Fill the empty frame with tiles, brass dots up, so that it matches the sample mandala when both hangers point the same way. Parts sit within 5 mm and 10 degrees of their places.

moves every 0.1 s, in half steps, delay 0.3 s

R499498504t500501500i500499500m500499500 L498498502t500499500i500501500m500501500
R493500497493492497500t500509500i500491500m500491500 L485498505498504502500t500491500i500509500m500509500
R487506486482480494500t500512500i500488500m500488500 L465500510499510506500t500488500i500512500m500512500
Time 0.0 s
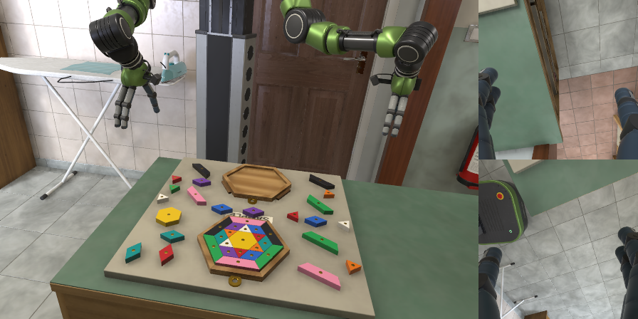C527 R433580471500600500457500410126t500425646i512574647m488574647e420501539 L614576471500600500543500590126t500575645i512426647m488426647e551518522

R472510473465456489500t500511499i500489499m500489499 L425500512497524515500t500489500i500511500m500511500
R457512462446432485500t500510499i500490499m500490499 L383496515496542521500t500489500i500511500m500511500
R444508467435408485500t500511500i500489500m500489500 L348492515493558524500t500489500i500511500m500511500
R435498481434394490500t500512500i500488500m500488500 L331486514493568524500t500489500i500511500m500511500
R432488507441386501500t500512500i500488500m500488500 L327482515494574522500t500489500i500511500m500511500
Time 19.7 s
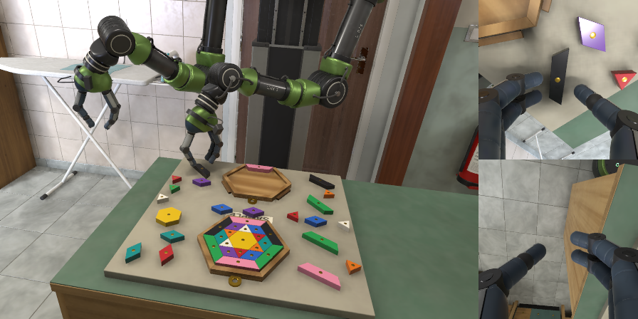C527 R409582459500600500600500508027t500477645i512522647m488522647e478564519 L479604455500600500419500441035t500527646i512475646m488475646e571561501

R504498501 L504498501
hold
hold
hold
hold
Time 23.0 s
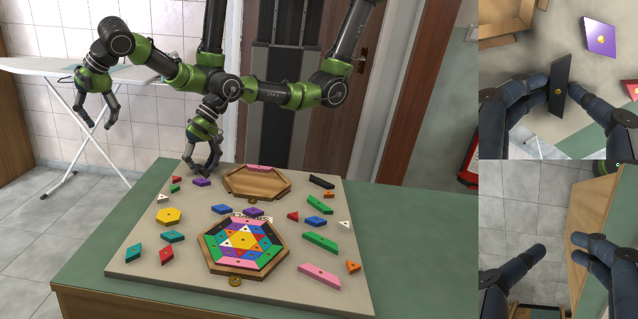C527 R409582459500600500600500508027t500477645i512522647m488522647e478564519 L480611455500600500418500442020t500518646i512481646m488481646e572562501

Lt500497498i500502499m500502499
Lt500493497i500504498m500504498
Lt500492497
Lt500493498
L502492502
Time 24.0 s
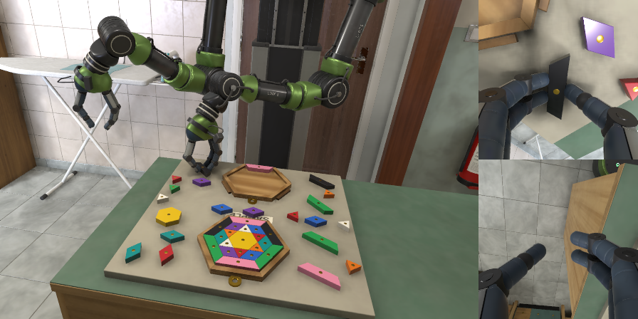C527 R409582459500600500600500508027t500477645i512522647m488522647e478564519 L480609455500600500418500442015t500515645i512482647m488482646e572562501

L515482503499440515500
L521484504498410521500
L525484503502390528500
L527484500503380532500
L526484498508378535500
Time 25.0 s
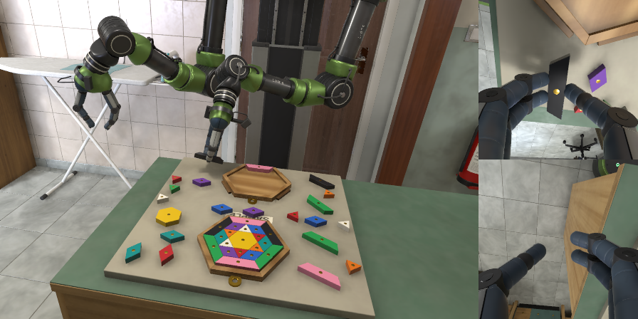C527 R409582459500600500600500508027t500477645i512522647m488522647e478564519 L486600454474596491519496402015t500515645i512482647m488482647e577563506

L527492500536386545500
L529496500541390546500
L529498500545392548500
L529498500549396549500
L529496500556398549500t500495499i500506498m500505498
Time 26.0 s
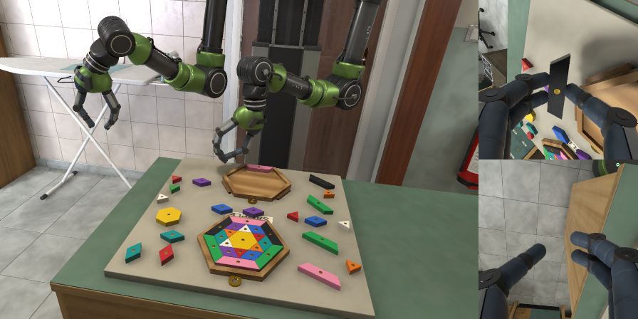C527 R409582459500600500600500508027t500477645i512522647m488522647e478564519 L496598454441577477572563528015t500515646i512483646m488483646e587564507

L522496499582406511500
L522498499584406500500
L520500498583406488500
L520506498582406480500
L518510498576404473500
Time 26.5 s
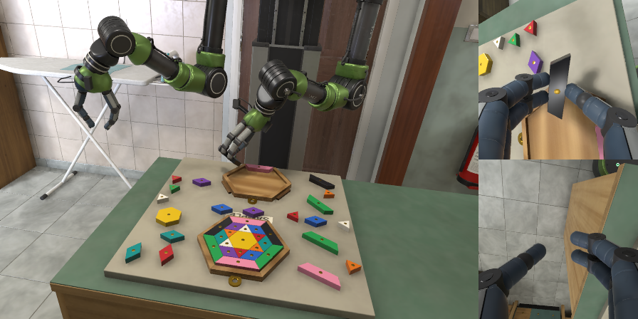C527 R409582459500600500600500508027t500477645i512522647m488522647e478564519 L500597453445581480520536591015t500516646i512483646m488483646e588564506

L518514500573404468500
L518518500566404463500
L516522499559406463500
L514522499544422468500
L510518500529442475500
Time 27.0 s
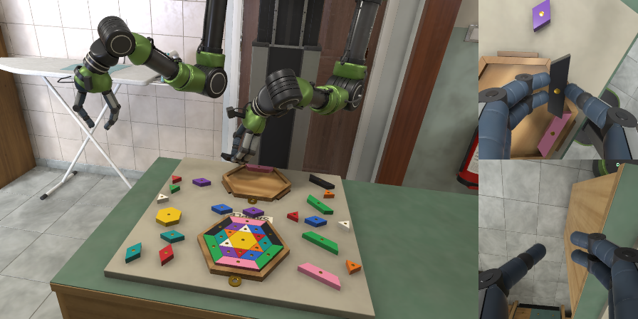C527 R409582459500600500600500508027t500477645i512522647m488522647e478564519 L504600453470595499456487589015t500516646i512483646m488483646e585564502

L506510501517466484500
L504504501
hold
hold
hold
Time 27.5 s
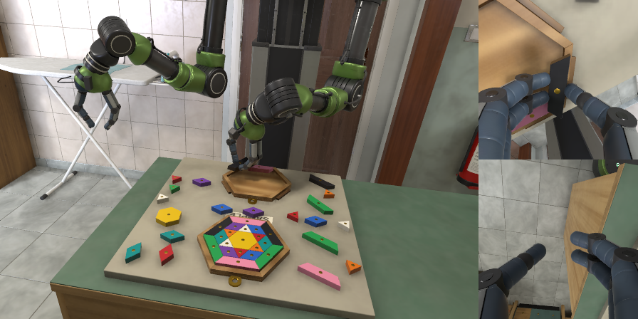C527 R409582459500600500600500508027t500477645i512522647m488522647e478564519 L507603453485598512423481561015t500516646i512483646m488483646e584564500

L500510502498502500500
L501518504498504500500
L502522502
L506518499
L506512499
L504508499
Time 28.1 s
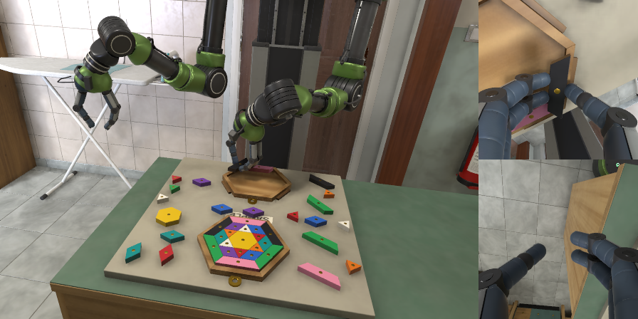C527 R409582459500600500600500508027t500477645i512522647m488522647e478564519 L507605453485598512424481562015t500516646i512483646m488483646e584564501

hold
hold
hold
L502500502t500495498i500503498m500503499
Lt500498500i500501500m500501500
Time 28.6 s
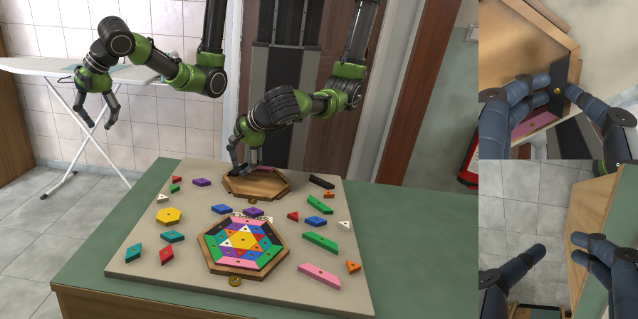C527 R409582459500600500600500508027t500477645i512522647m488522647e478564519 L507608452485598512424481562015t500516646i512483646m488483646e584564501

L502502502t500501500i500499500m500499500
L502502502t500502500i500498500m500498500
Lt500503500i500497500m500497500
L499498504t500504500i500496500m500496500
L495498507t500505500i500497500m500498500
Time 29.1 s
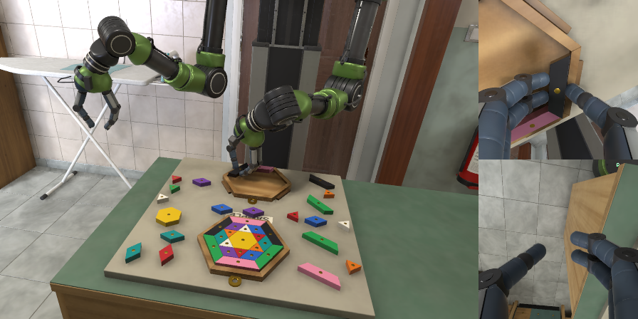C527 R409582459500600500600500508027t500477645i512522647m488522647e478564519 L507608452485598512424481562018t500517646i512482646m488482646e584564501

L493498508i500499500
L495498507t500502499
L497498505
L500492502
L502486502
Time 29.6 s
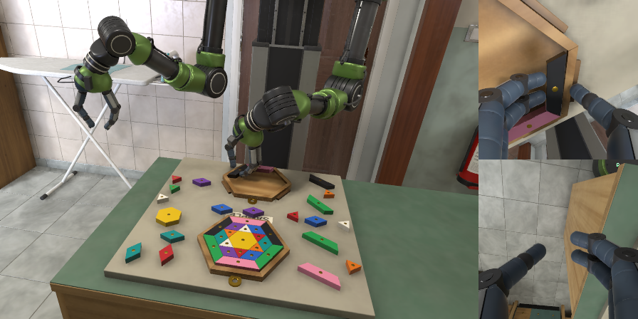C527 R409582459500600500600500508027t500477645i512522647m488522647e478564519 L506608453485598512424481562027t500522646i512478646m488479646e584564501

L502474502
L506470501500498500500
L522472499501486496500
L546480496503468493500
L584486492503440487500
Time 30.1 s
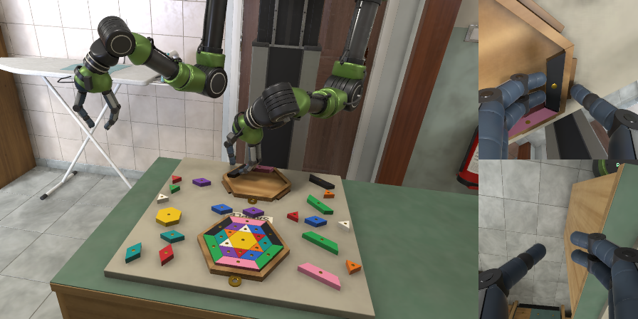C527 R409582459500600500600500508027t500477645i512522647m488522647e478564519 L506605453485598512424481562027t500523645i512478646m488479646e584564501

L619488491502416483500
L643490487502398481500
L650492486500392482500
L652498485500388482500
L652504485498388482500
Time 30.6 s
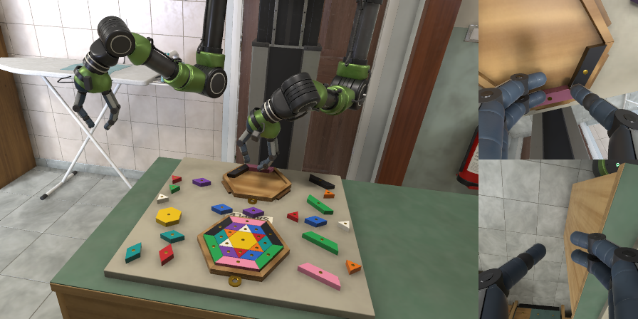C527 R409582459500600500600500508027t500477645i512522647m488522647e478564519 L523602451490599508404488525027t500523645i512478646m488479646e594565512

L648510484497392484500
L636512487493400485500
L608510489494420489500
L578508493494442491500
L544506497
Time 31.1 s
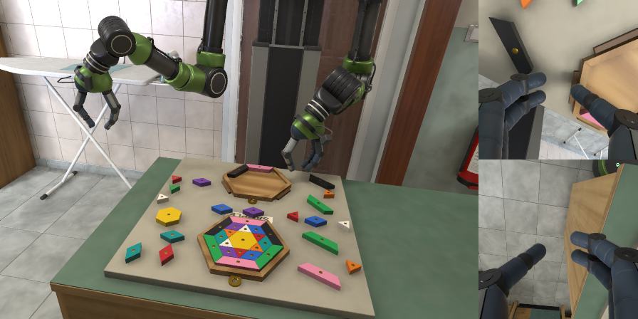C527 R409582459500600500600500508027t500477645i512522647m488522647e478564519 L553603447496600503413498451027t500523645i512478646m488479646e603562533

L522504499497486497500
hold
L502500502500498498500
hold
hold
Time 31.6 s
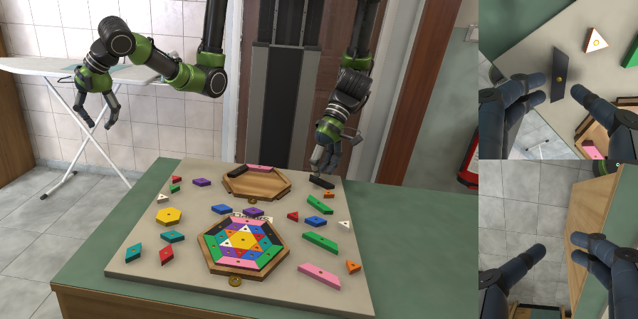C527 R409582459500600500600500508027t500477645i512522647m488522647e477564519 L563604446499600500428499430027t500523645i512478646m488479646e603560540

hold
L500516500
L500532498
L500538498
L500532500
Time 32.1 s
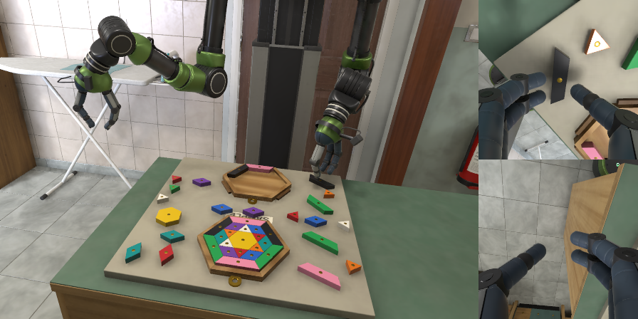C527 R409582459500600500600500508027t500477645i512522647m488522647e478564519 L563604446500600500429500430027t500523645i512478646m488479646e603560540

L500520502
hold
hold
hold
hold
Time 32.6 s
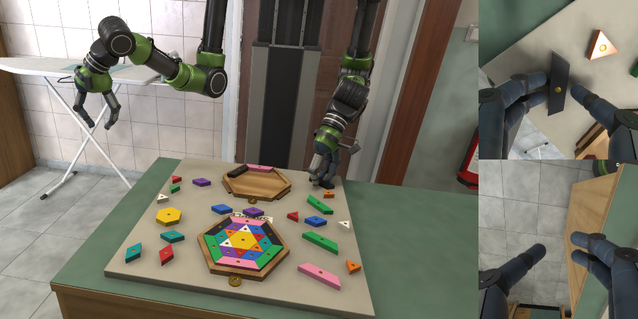C527 R409582459500600500600500508027t500477645i512522647m488522647e478564519 L563610446500600500429500430027t500523645i512478646m488479646e603560540

Lt500496500i500504500m500504500
hold
Lt500496500i500504500m500504500
Lt500496500i500504500m500504500
Lt500496500i500504500m500504500
Lt500501500i500504500m500499500
Lt500499499i500501499m500501499
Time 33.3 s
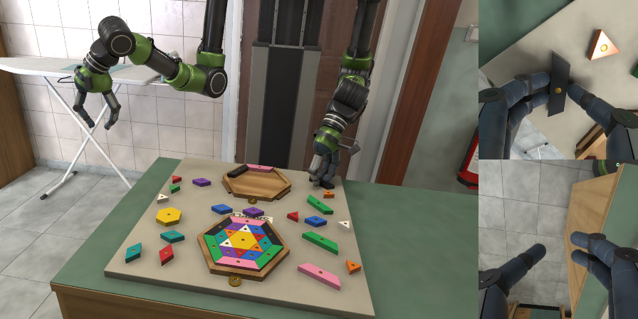C527 R409582459500600500600500508027t500477645i512522647m488522647e478564519 L563610446500600500429500430017t500518645i512483646m488483646e603560540

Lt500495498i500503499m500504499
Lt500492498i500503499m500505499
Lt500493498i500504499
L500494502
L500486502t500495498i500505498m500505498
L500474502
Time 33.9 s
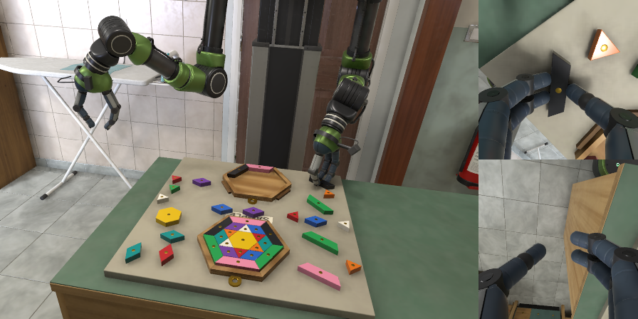C527 R409582459500600500600500508027t500477645i512522647m488522647e478564519 L563610446500600500429500430016t500517645i512484647m488484646e603560540

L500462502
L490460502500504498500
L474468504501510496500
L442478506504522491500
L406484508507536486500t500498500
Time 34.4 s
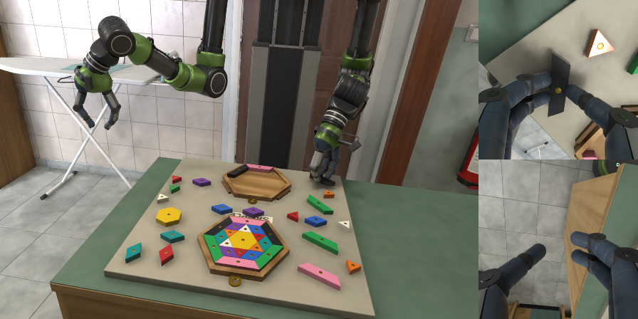C527 R409582459500600500600500508027t500477645i512522647m488522647e478564519 L563606446500600500429500430015t500517645i512484646m488484646e604560539

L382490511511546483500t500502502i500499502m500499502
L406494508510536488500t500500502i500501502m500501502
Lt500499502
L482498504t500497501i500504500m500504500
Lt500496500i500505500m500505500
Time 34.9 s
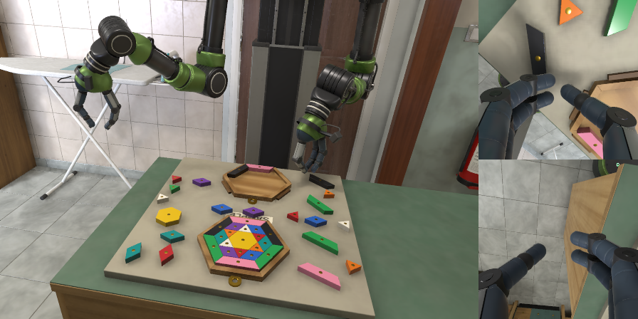C527 R410582459500600500600500508027t500477645i512522647m488522647e478564519 L548602447509600503416509446008t500513644i512487646m488488646e603563525

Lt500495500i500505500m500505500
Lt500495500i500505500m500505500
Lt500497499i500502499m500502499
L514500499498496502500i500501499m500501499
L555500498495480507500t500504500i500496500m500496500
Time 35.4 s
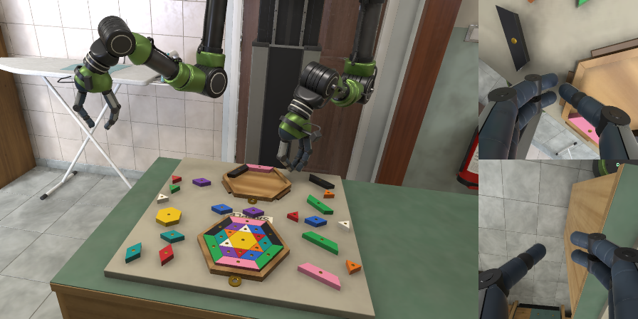C527 R410582459500600500600500508027t500477645i512522647m488522647e478564519 L543602448511599504414511451000t500508645i512493647m488493647e602564523

L593502496493466514500t500512501i500488501m500488501
L614508496491458516500t500516501i500485501m500485501
L602512496491462514500i500488500m500488500
L567510498
L533506499497488503500
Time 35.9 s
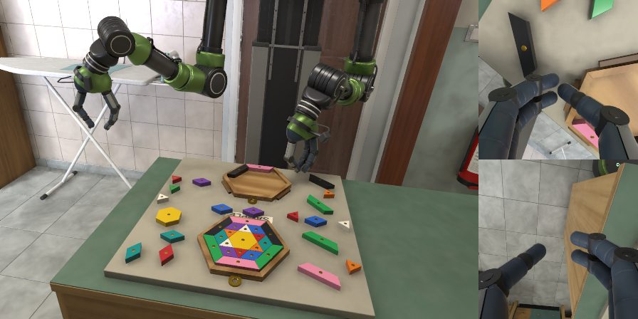C527 R409583459500600500600500508027t500477645i512522647m488522647e478564519 L552602447505600503419506441008t500513646i512488647m488488647e604562532

hold
hold
hold
L502516502
L503532503
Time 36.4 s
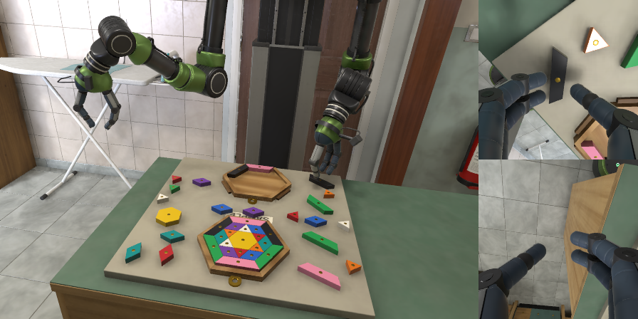C527 R410582459500600500600500508027t500477645i512522647m488522647e478564519 L563604446500600500428500431027t500522646i512479647m488479646e603560539

L503538503
L501532504
L500518502
hold
hold
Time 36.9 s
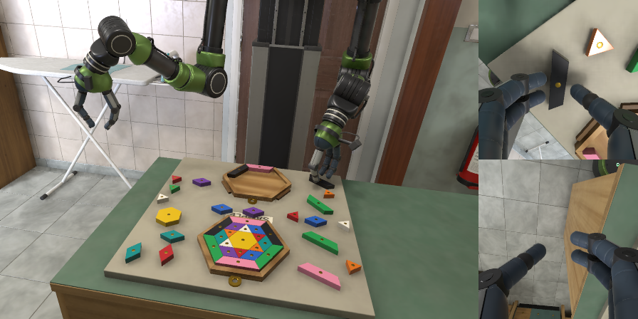C527 R410582459500600500600500508027t500477645i512522647m488522647e478564519 L563608446500600500428500430027t500523646i512479647m488479646e603560540

hold
Lt500495500i500504500m500504500
Lt500494500i500505500m500505500
Lt500494500i500505500
Lt500494500i500505500m500505500
Lt500499499i500505500m500505500
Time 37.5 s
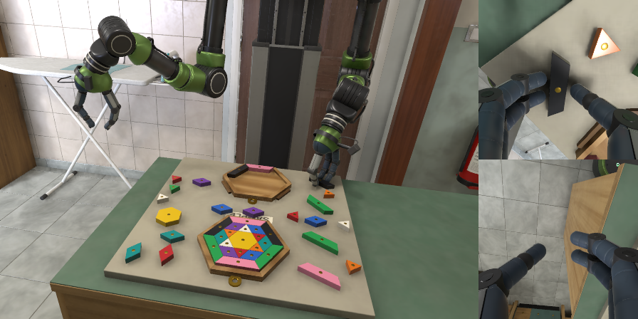C527 R409582459500600500600500508027t500477645i512522647m488522647e478564519 L563610446500600500428500430023t500520646i512480647m488480647e603560540

Lt500497498i500502499m500502499
Lt500493497i500504498m500503498
Lt500491497m500503498
Li500504498m500504498
L500492502t500494498i500505498m500505498
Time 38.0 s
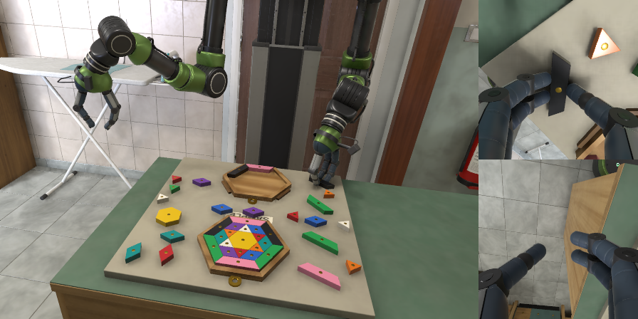C527 R410582459500600500600500508027t500477645i512522647m488522647e478564519 L563610446500600500428500430016t500517645i512484647m488483647e603560540

L500482502i500506498
L500468502
L498458502
L482462504502506498500
L460472505503516493500
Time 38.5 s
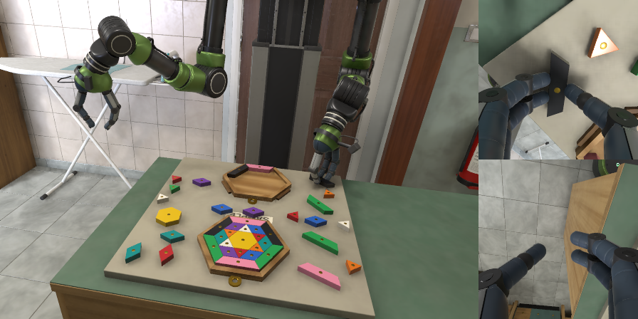C527 R409582459500600500600500508027t500477645i512522647m488522647e478564519 L563608446500600500428500430015t500515645i512483646m488483646e604560540

L422482507506530489500
L391488509509542484500
L371494510511548483500
L371500510513546483500
L395504508512538487500
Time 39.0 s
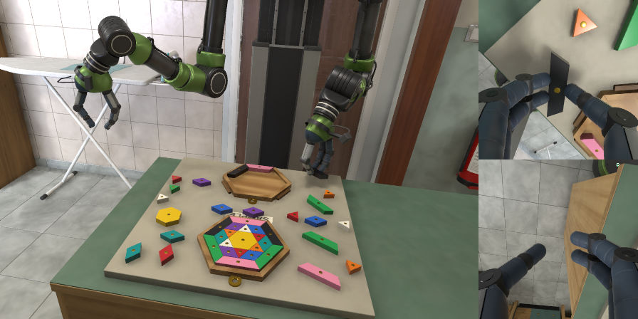C527 R410582459500600500600500508027t500477645i512522647m488522647e478564519 L555603447504600501422504438015t500515645i512483646m488483646e604561535

L428506507509526492500
L462504506505516497500
hold
L497500503
hold
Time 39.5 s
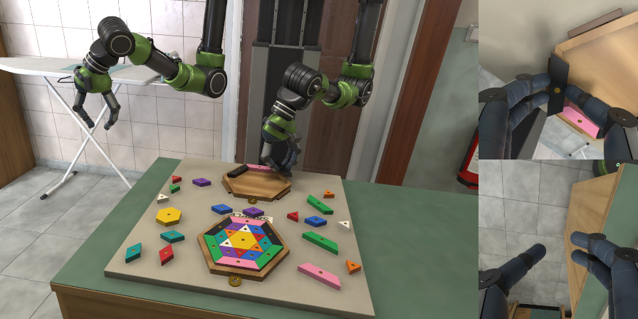C527 R409583459500600500600500508027t500477645i512522647m488522647e478564519 L533603448516598506409517463015t500515645i512483646m488483646e597565515

hold
hold
L500508500500498500500
L500516500
L498520500
L496516499
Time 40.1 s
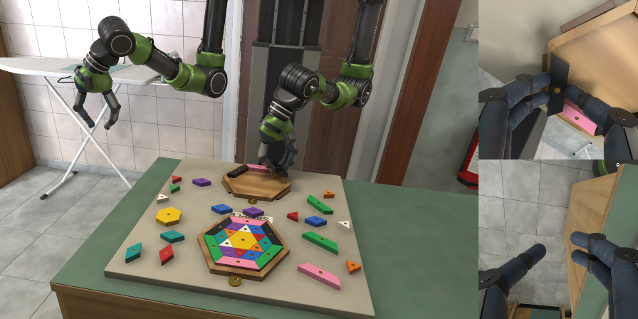C527 R409582459500600500600500508027t500477645i512522647m488522647e478564519 L532604449516598506408517464015t500515645i512483646m488483646e596565514

L496512499
L498510500
hold
hold
hold
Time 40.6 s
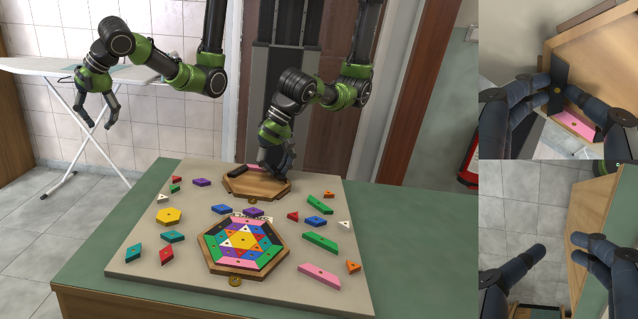C527 R409582459500600500600500508027t500477645i512522647m488522647e478564519 L532607448516598506408517464015t500515645i512483646m488483646e596565514

hold
Lt500497499i500503499m500503499
L500502502t500499500i500501500m500501500
Lt500501500i500498500m500498500
L502502502t500503500i500497500m500497500
Lt500504500i500496500m500496500
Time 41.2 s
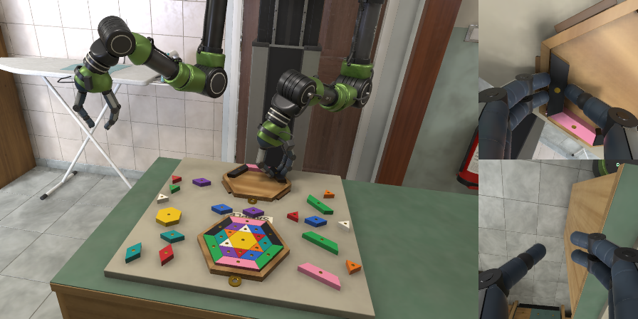C527 R409582459500600500600500508027t500477645i512522647m488522647e478564519 L532608448516598506408517464016t500516645i512483646m488483646e596565514

L505498503
L507498505t500504500m500499500
L511498506
L513498505
L511500506
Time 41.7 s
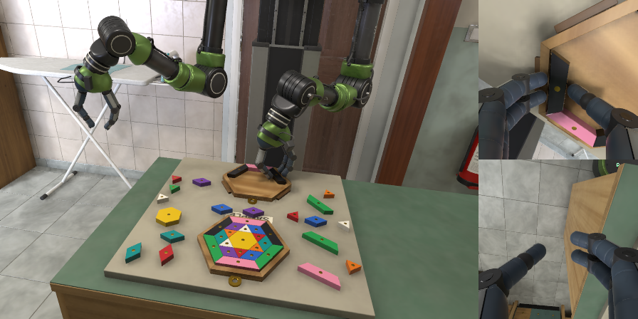C527 R409582459500600500600500508027t500477645i512522647m488522647e478564519 L532608448516598506408517464024t500520646i512479647m488479646e596565514

L509500504
L507498503
L504492501
L500486502
L500476502
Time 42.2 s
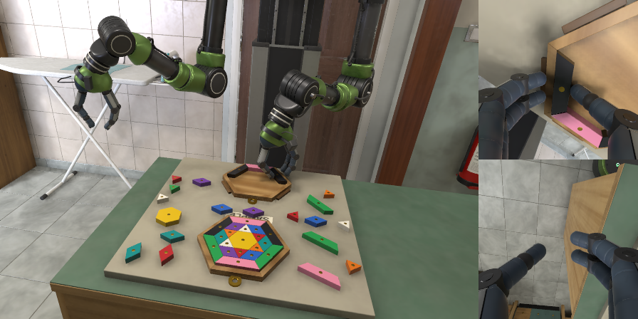C527 R409582459500600500600500508027t500477645i512522647m488522647e478564519 L534608449516598506408517464027t500523646i512478647m488479646e597564516

L502470498
L515472483498496502500
L532480458497492505500
L559484422494484511500
L583488390491480516500
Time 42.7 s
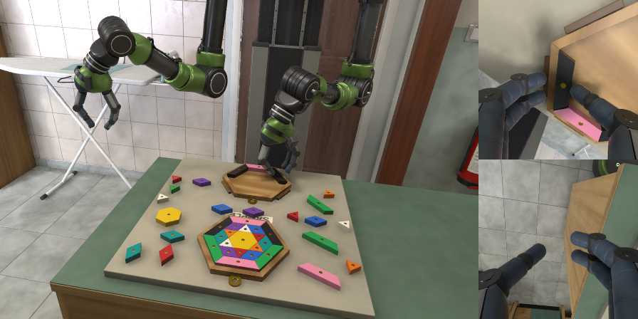C527 R409582459500600500600500508027t500477645i512522647m488522647e478564519 L534604449516598506408517464027t500523646i512478647m488479646e597565515

L597498372490476519500
L597508372488476519500
L580512399491480514500
L556512428492486510500
L531506463
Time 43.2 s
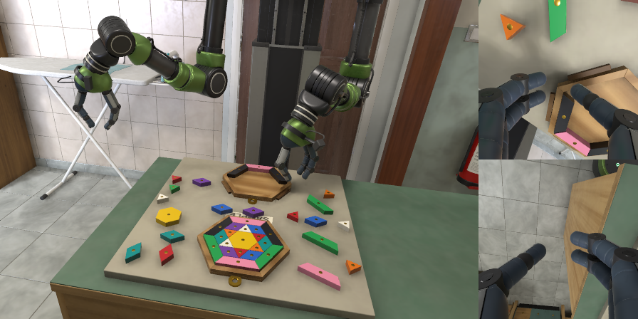C527 R409582459500600500600500508027t500477645i512522647m488522647e478564519 L547602430506600503412507452027t500523646i512478647m488479646e594565512

hold
L505500495
hold
hold
hold
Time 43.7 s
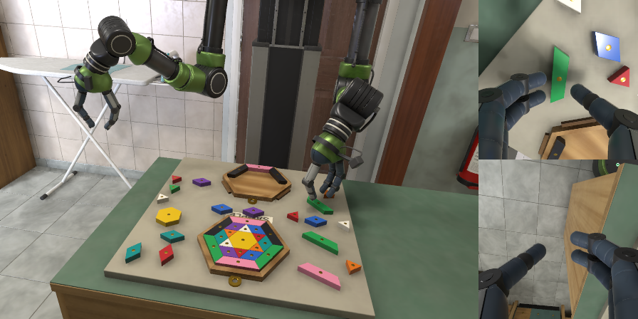C527 R409582459500600500600500508027t500477645i512522647m488522647e478564519 L556604418500600500416500445027t500523646i512478647m488479646e593565510

L500516502
L498530502
L498538502
L500532502
L500520502
hold
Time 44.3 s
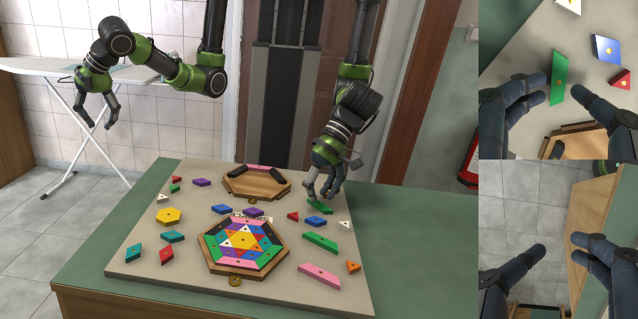C527 R409582459500600500600500508027t500477645i512522647m488522647e478564519 L556607418500600500416500445027t500523646i512478647m488479646e593565510

hold
hold
hold
Lt500495500i500505500m500505500
hold
